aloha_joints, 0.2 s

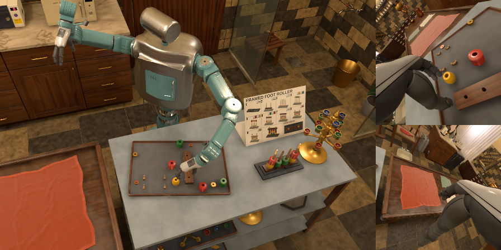R joints 123 58 -54 93 84 -115 31, 445 -363 1315, 0 0 -100, 100 0 0, 96, tips 15 -12 123, 21 106 124, 4 106 125. L joints 79 52 -75 62 109 -60 -53, 593 346 897, -2 -1 -100, -59 80 0, 58, tips 15 -10 124, 24 -83 126, 6 -83 125. Torso joints 290. Base. Camera 1449 569 2281, -64 -18 -75, -35 94 7
[1.372, 0.901, -1.308, 1.087, 1.909, -1.049, -0.925, 0.61, 0.015, -0.010, 0.124, 0.024, -0.083, 0.126, 0.006, -0.083, 0.125, 2.140, 1.016, -0.947, 1.620, 1.468, -2.013, 0.544, 1.00, 0.015, -0.012, 0.123, 0.021, 0.106, 0.124, 0.004, 0.106, 0.125, 0.290, 0.000, 0.000, 0.000]

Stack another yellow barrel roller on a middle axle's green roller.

[1.371, 0.751, -1.295, 0.959, 1.893, -1.080, -1.033, 0.60, 0.015, -0.010, 0.124, 0.024, -0.083, 0.126, 0.006, -0.083, 0.125, 2.141, 1.016, -0.946, 1.621, 1.469, -2.013, 0.545, 1.00, 0.015, -0.012, 0.123, 0.021, 0.106, 0.124, 0.004, 0.106, 0.125, 0.290, 0.000, 0.000, 0.000]
